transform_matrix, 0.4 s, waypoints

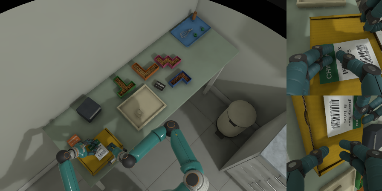R 492 -71 112, 61 1 -79, 79 1 61, 18, tips 0 -18 146, 12 17 147, -12 17 147. L 580 -13 103, -12 -74 -67, -99 16 0, 4, tips 0 11 145, 12 -10 147, -12 -10 146. Base. Camera 162 94 1714, 26 -31 -91, -68 -73 5
right matrix: -0.013 0.791 0.612 0.492 1.000 0.005 0.014 -0.071 0.007 0.612 -0.791 0.112; gripper: 0.018; thumb: 0.000 -0.018 0.146; index: 0.012 0.017 0.147; middle: -0.012 0.017 0.147
left matrix: -0.106 -0.987 -0.117 0.580 -0.658 0.158 -0.736 -0.013 0.746 -0.001 -0.666 0.103; gripper: 0.004; thumb: 0.000 0.011 0.145; index: 0.012 -0.010 0.147; middle: -0.012 -0.010 0.146
base: 0.000 0.000 0.000

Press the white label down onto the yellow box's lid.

right matrix: -0.013 0.764 0.645 0.506 1.000 0.005 0.015 -0.094 0.008 0.645 -0.764 0.099; index: 0.012 0.016 0.147; middle: -0.012 0.016 0.147
left matrix: -0.099 -0.988 -0.120 0.581 -0.663 0.155 -0.732 -0.012 0.742 0.007 -0.671 0.096; gripper: 0.012; middle: -0.012 -0.025 0.151
